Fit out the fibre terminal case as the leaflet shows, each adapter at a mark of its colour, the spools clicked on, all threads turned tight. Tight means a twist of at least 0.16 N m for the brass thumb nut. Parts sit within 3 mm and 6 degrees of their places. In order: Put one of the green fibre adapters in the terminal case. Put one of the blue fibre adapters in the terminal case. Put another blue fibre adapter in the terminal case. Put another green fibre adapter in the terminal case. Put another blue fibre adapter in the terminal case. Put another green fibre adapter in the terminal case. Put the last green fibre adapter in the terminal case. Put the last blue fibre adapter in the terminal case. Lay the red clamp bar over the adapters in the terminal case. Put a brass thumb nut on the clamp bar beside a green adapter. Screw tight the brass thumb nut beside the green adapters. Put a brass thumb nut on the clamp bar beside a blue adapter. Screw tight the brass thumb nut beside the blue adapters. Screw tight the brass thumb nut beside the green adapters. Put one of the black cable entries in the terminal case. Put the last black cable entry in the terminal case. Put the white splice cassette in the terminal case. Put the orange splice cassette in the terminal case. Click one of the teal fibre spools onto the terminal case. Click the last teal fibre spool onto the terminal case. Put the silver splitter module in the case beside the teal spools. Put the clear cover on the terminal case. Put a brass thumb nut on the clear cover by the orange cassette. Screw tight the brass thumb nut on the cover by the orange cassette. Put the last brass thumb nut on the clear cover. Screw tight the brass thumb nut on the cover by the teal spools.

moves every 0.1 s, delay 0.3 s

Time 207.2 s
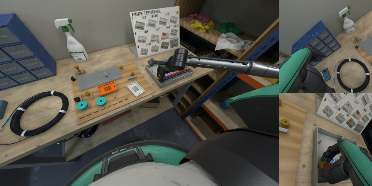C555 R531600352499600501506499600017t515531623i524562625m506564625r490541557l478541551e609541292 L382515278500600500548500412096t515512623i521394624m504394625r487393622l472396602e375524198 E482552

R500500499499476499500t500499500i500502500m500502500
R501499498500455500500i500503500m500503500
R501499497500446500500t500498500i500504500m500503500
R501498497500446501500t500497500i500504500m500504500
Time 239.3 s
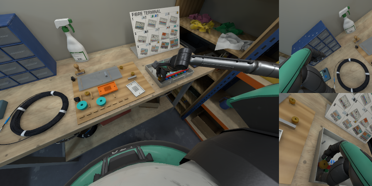C555 R532601351501600500469501595033t515523624i523571626m506571625r490540566l479539559e612538289 L382515278500600500548500412096t515512623i521394624m504394625r487393622l472396602e375524198 E482552

R499499500500459501500i502500500
R499500499500458501500
R499499500501464501500
R500499500501480501500
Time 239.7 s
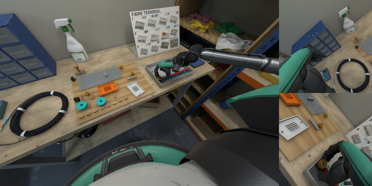C555 R532601351501600500419501559033t515523624i523570626m506571625r490540566l479539560e615535284 L382515278500600500548500412096t515512623i521394624m504394625r487393622l472396602e375524198 E482552

R500499500500493501500
hold
R500500500
hold
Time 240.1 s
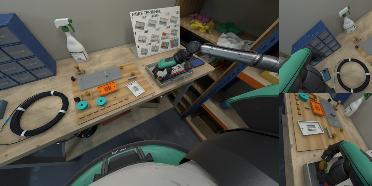C555 R532601351500600501403500522033t515523624i524571626m506571625r490540566l479539560e613538288 L382515278500600500548500412096t515512623i521394624m504394625r487393622l472396602e375524198 E482552

Rt500501500i499498500
R500501500t500506499i499496499m500497499r500501499l500500499
R500501500500499499500t500503500i500495500m500496500r500501500l500501500
Rt500508500i500491500m500491500
Rt500504500i500497500m500497500
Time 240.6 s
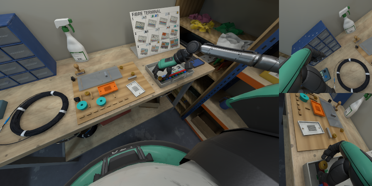C555 R532601351499600500402499522032t515523624i524570626m506571625r490540566l479539560e613538288 L382515278500600500548500412096t515512623i521394624m504394625r487393622l472396602e375524198 E482552

Rt500506499i499498499m500499499r500500499l500500499
Rt500505498i499498498m500500498r500500497l500500498
Rt501509498i499493499m500495499l500500497
Rt501510498i499492499m500494499r500500497
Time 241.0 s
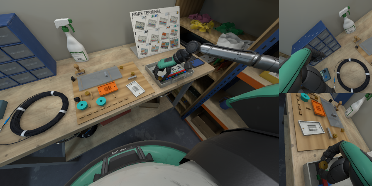C555 R532601351500600500402500521021t515529624i524565626m506565625r490541566l479540560e612538288 L382515278500600500548500412096t515512623i521394624m504394625r487393622l472396602e375524198 E482552

Rm499493499r500500497l500500498
Rt500511497i499494498m499493498l500500498
Rt500513496i499493497m499492497
R500500500500502500500t500514496i499492498r500501499l500501498
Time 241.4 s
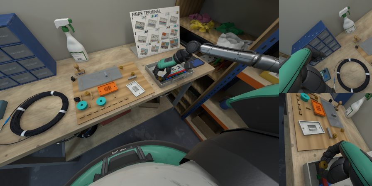C555 R532601351500600500402500521017t516531624i524563626m507565625r490541563l479540557e612538288 L382515278500600500548500412096t515512623i521394624m504394625r487393622l472396602e375524198 E482552

R500500500500507500500t501515495i499492498m500492497r500501499
R500500499500511500500t501516495
R500500499500513500500t501518494i499492497m500491497r500500499
R500500500500513500500t502519494i499491497m500490496
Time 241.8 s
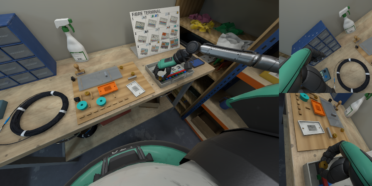C555 R532601351500600500402500522016t516532624i523563625m506564625r490541561l478540555e612538288 L382515278500600500548500412096t515512623i521394624m504394625r487393622l472396602e375524198 E482552

R500500500500513500500t503520493m500489496
R500500500500514500500
R500500500500514500500t505522492i498491497m499488495r499501499l501500499
R500500499500513500500
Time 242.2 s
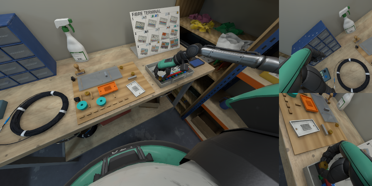C555 R532601351500600500409500540016t514532624i524561625m506564625r490541560l478541554e614537286 L382515278500600500548500412096t515512623i521394624m504394625r487393622l472396602e375524198 E482552

R500500499500513500500t505524491i498490496m499486494r500501499
R500500500500513500500
R500500500499513500500t506525490i498489496m499485494r500500499l500500499
R500500500499511500500t506527489i498489496l500501499
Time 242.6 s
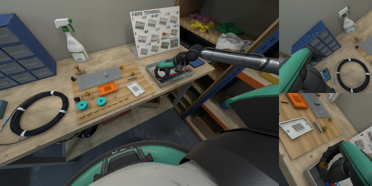C555 R532601351500600501418500557015t514532624i524561625m506564625r490542559l479541553e615536285 L382515278500600500548500412096t515512623i521394624m504394625r487393622l472396602e375524198 E482552

R500500500500507500500t506528489i498488496m499484493r500500498
Rt506528488
Rt506529487i497487495m499483492
Rt506530486
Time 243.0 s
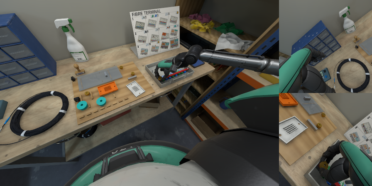C555 R531601351500600500429500570015t514533624i524560624m506564625r490542558l478541552e615536284 L382515278500600500548500412096t515512623i521394624m504394625r487393622l472396602e375524198 E482552

R500500499500502500500t506531486i497486495m499482492l500500499
R500500500500507500500
R500500500499511500500r499501499
R500500500499513500500t505529487i498487495m498483492
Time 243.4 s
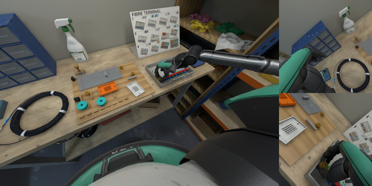C555 R531601351500600501430500571014t515533623i523561625m506564625r490542557l478542552e615536284 L382515278500600500548500412096t515512623i521394624m504394625r487393622l472396602e375524198 E482552

R500500500500513500500
R500500500500513500500t505527488i497488495
R500500500500513499500i497489496m500484493e498498505
R500500500500514499500t505527489
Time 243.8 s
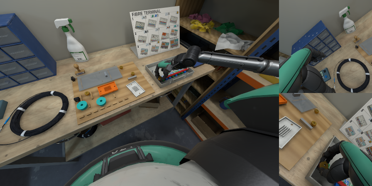C555 R531601351500600500442500581014t515533624i524560625m506564625r490543556l478542551e615536284 L382515278500600500548500412096t515512623i521394624m504394625r487393622l472396602e375524198 E482552

R501500500500512500500i498488496
hold
hold
hold
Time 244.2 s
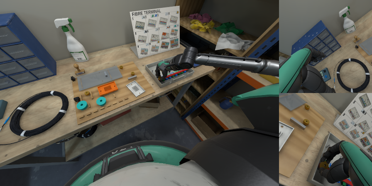C555 R531601351500600501458499591014t515533624i523560625m506564625r490543556l478542551e614536286 L382515278500600500548500412096t515512623i521394624m504394625r487393622l472396602e375524198 E482552

R501501500499505500500
R501501500499510499500
R501501500499513499500t505526489i498489496
R501501500500513500500
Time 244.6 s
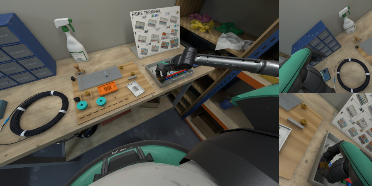C555 R531601351499600501461499592014t515533624i523560625m506564625r490543556l478542551e614536286 L382515278500600500548500412096t515512623i521394624m504394625r487393622l472396602e375524198 E482552

R501501500500513500500
R502501500499512499500
R502501500499512499500
R502501500500512500500
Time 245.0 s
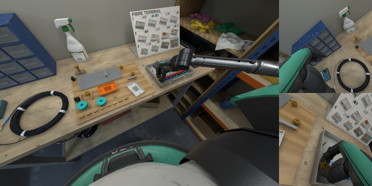C555 R531601351499600501478499597014t514533624i523560625m506564625r490543556l478542551e613537288 L382515278500600500548500412096t515512623i521394624m504394625r487393622l472396602e376524198 E482552

R502501500500508500500
hold
hold
R502501500499505499500
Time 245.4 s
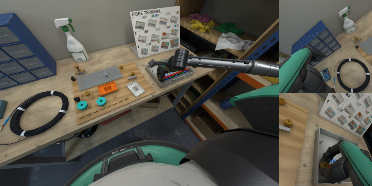C555 R531601351499600501494499600014t513533624i523560625m506565625r490543556l478542551e611539291 L382515278500600500548500412096t515512623i521394624m504394625r487393622l472396602e376524198 E482552

R502501500499510499500
R502501500499512500500
R503501500499512500500t508526489
R503501500499512499500
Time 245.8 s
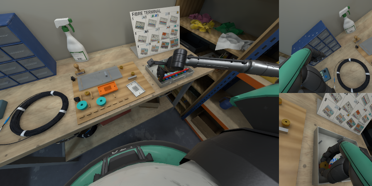C555 R531601352500600501499499600014t513533624i523560625m506565625r490543556l478542551e610539292 L382515278500600500548500412096t515512623i521394624m504394625r487393622l472396602e375524198 E482552

R503501500500511499500
R503501500500508500500
hold
hold
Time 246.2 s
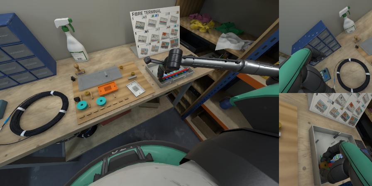C555 R531601352500600500515500599014t513533623i523559625m506565625r490543556l478542551e608541294 L382515278500600500548500412096t515512623i521394624m504394625r487393622l472396602e376524198 E482552

R503501500499505499500t510527489i498491496m499483492
R503501500499510499500
R503501500499512499500
R503501500499512500500
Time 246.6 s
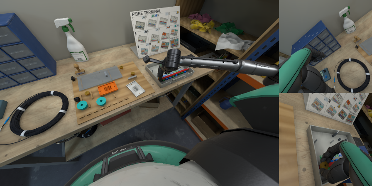C555 R531601352499600501520499598014t513533624i523559625m506565625r490543556l478542551e607541295 L382515278500600500548500412096t515512623i521394624m504394625r487393622l472396602e376524198 E482552

Rt509529487i499490496m499481491
R504501499500504499500
hold
hold
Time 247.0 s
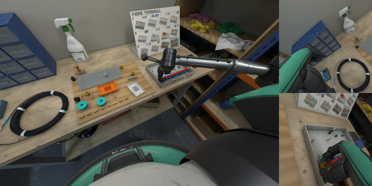C555 R531601352499600500534500594014t514532624i523559624m507565625r490543556l478542551e604543298 L382515278500600500548500412096t515512623i521394624m504394625r487393622l472396602e376524198 E482552

R503501500499504500500
R503501500499507500500
R503501500499509500500
R503501500500508500500
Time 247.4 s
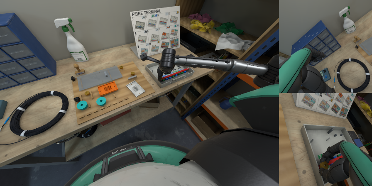C555 R531601352500600501535499594014t514532624i524559624m508565625r490543556l478542551e603543299 L382515278500600500548500412096t515512623i521394624m504394625r487393622l472396602e376524198 E482552

R503501500500506500500t511530487i497491497
hold
hold
R504501500499507499500t512529488i498492497
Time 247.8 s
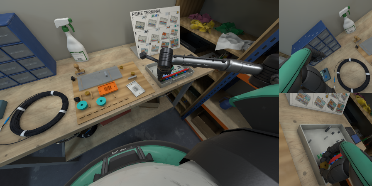C555 R531601352499600501544499590014t513532624i524558624m508565625r490543556l478542551e601544300 L382515278500600500548500412096t515512623i521394624m504394625r487393622l472396602e376524198 E482552

R504501500499512499500
hold
R503501499499504500500t502525490i499493498m497480491
Rt494511495i499490497m498489496
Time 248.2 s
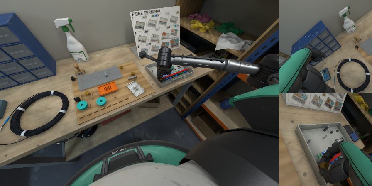C555 R531601352500600501548499588015t514532624i523559624m508565625r490543556l478542551e600545301 L382515278500600500548500412096t515512623i521394624m504394625r487393622l472396602e376524198 E482552

Rt494509496
Rt494506497m501494498
Rt495503499i499491497m501496499
Rt495500500i500493498m500497499
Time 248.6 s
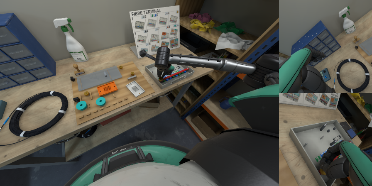C556 R532601352500600501555500583000t523549619i523558624m505555622r490543556l478542551e598546301 L382515278500600500548500412096t515512623i521394624m504394625r487393622l472396602e375524197 E482552

Rt495498501i500494498m500498499
Rt494493502i500498499m500502500r500499502l500499501
Rt494482504i500507500m500510501r500498506l501498505
Rt493475505i501512501m500514502
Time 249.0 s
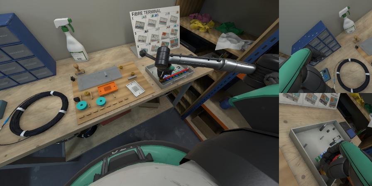C555 R532601352500600501555499583000t522548620i524558625m506555623r490543556l478542551e598546302 L382515278500600500548500412096t515512623i521394624m504394625r487393622l472396602e375524198 E482552

Rt493474505i501512501m500513502r500499507l501499506
Rt492473504i500508500
Rt493482501i499503500r500499503l500499503
Rt498494500r500500502l500500502
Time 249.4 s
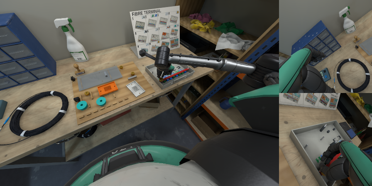C555 R531601352500600501555500583014t520537622i524566625m506566625r490541561l479540556e598546302 L382515278500600500548500412096t515512623i521394624m504394625r487393622l472396602e375524198 E482552

Rt501503500
R500499500t502506500r500500501
R500498499500496500500t502505500
R500498499500481500500
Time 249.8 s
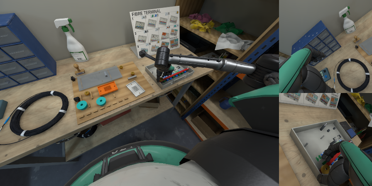C555 R531601352500600500555500583040t513516624i524571626m506571625r490540566l478539559e598546302 L382515278500600500548500412096t515512623i521394624m504394625r487393622l472396602e375524198 E482552

R500499499500464501500
R501500498500455501500t500501500
R501499498501453501500
R501499498501453501500
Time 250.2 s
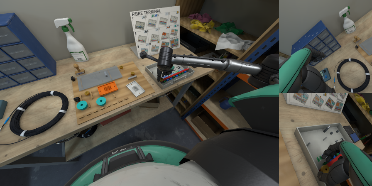C555 R531601352500600500540500592034t515522624i524571626m506571625r490540566l478539560e601545300 L382515278500600500548500412096t515512623i521394624m504394625r487393622l472396602e376524198 E482552

R501500499501453502500
R501500500501455502500t498501500
R502499501501457501500t498502500
R502499502501458501500t498503499
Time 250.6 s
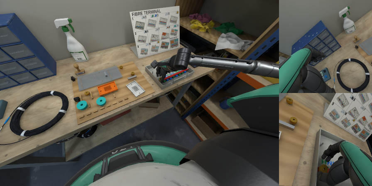C555 R531601351501600500474501597034t516522625i524571626m506571625r490540566l478539560e612539289 L382515278500600500548500412096t515512623i521394624m504394625r487393622l472396602e375524198 E482552

R500499501500459502500
R498499500501468502500
R498499500501483501500t501500500i501501500
hold
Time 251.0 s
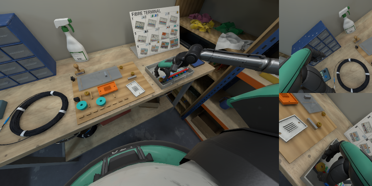C555 R532601351501600500423501564033t514522624i522570625m506571625r490540566l478539560e615535284 L382514278500600500548500412096t515512623i521394624m504394625r487393622l472396602e375524198 E482552

hold
Rt501502500
Rt501497500i500504500m500504500
R500500500
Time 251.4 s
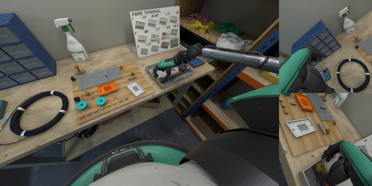C555 R532601351500600500411500545035t514521624i524571625m506571625r490540566l478539560e614536285 L382515278500600500548500412096t515512623i521394624m504394625r487393622l472396602e375524198 E482552

Rt501496500
Rt500498500
R501496500
R501488500
